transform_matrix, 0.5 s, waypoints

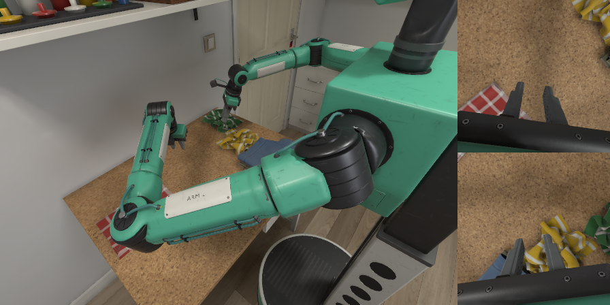R 649 -77 987, 22 26 -94, 77 -64 0, 30. L 651 197 990, 19 -27 -94, -81 -58 0, 30. Base. Camera 18 564 1555, 52 -54 -66, -75 -66 -4
right matrix: 0.604 0.766 0.219 0.649 0.720 -0.642 0.263 -0.077 0.342 -0.001 -0.940 0.987; gripper: 0.030
left matrix: 0.549 -0.813 0.193 0.651 -0.766 -0.582 -0.275 0.197 0.336 0.003 -0.942 0.990; gripper: 0.030
base: 0.000 0.000 0.000

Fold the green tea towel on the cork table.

right matrix: 0.604 0.767 0.219 0.649 0.720 -0.642 0.263 -0.078 0.342 -0.001 -0.940 0.987
left matrix: 0.549 -0.813 0.193 0.651 -0.766 -0.582 -0.275 0.195 0.336 0.003 -0.942 0.990
base: 0.003 -0.090 0.000
